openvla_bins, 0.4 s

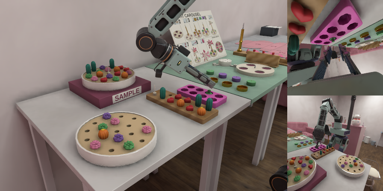R 237 -54 852, 82 48 32, -12 -40 91, 31. Camera 377, -2 -91 -41

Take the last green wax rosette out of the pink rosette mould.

128 136 131 129 129 127 38
